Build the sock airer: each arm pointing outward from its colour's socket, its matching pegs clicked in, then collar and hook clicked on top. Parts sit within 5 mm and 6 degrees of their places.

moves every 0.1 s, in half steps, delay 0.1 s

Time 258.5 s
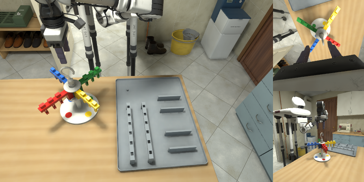C551 R442610379501600500509500400060e520576416

R526488590
R523494577
R516500557
R510502536
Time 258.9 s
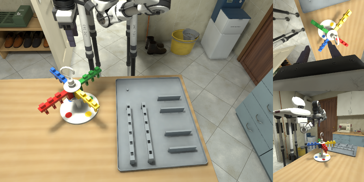C551 R447606396500600500509499400060e528575425

R505502517
hold
hold
hold
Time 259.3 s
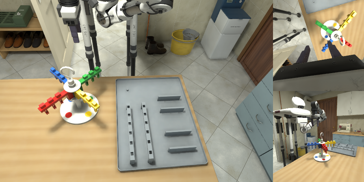C551 R448606401500600500509500400060e530575427

hold
R500500500499500502500
hold
R500500500
hold
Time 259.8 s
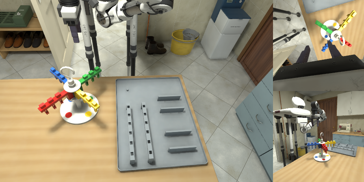C551 R448606401500600500509500400060e530576427

hold
hold
hold
hold
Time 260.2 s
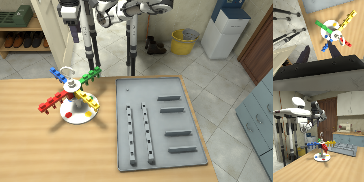C551 R448606401500600500509500400060e530576427

hold
hold
hold
hold
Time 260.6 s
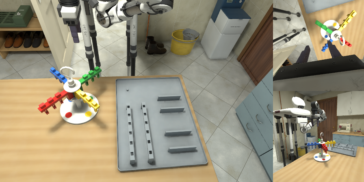C551 R448606401500600500509500400060e530575427

done
